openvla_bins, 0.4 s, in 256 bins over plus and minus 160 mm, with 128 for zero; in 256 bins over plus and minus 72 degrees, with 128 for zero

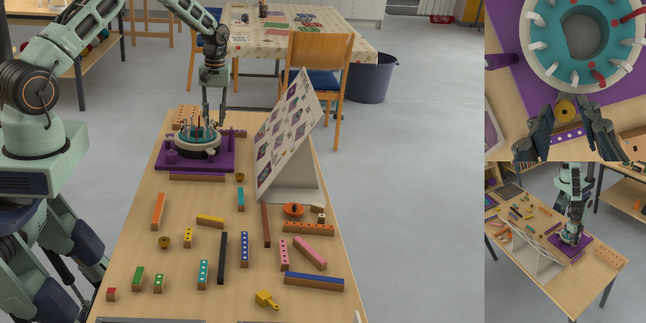R -93 -139 1557, -4 89 46, -100 -5 2, 33. Base. Camera 686, 4 -89 -46

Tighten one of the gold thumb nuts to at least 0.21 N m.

127 128 128 131 57 91 62 128 128 128
